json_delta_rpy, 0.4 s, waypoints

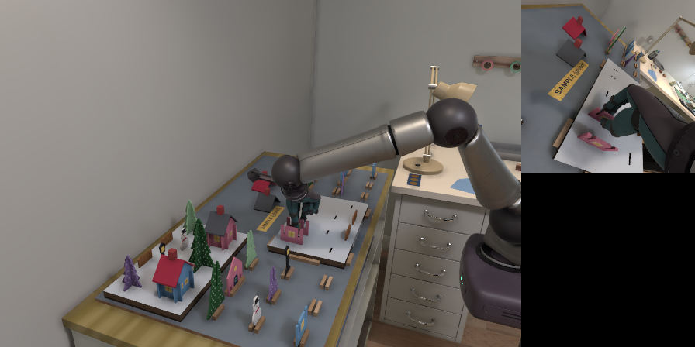R 576 92 61, 0 -5 -100, -3 -100 5, 2, tips 15 38 124, 23 54 126, 6 55 125, -10 42 56, -22 41 51. Base. Camera 282 1044 631, 36 -85 -39, -92 -39 0

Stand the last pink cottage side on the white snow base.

{"arm": {"position": {"x": -0.4, "y": 2.1, "z": 32.5}, "rotation": {"roll": 0.0, "pitch": 0.1, "yaw": 2.5}, "grip": 0.33, "thumb": {"thumb_x": -0.1, "thumb_y": -14.2, "thumb_z": 0.9}, "index": {"index_x": 0.1, "index_y": 16.2, "index_z": -0.1}, "middle": {"middle_x": -0.1, "middle_y": 15.2, "middle_z": 0.9}, "ring": {"ring_x": 0.0, "ring_y": -2.3, "ring_z": 6.4}, "little": {"little_x": 0.0, "little_y": -2.0, "little_z": 5.0}}}
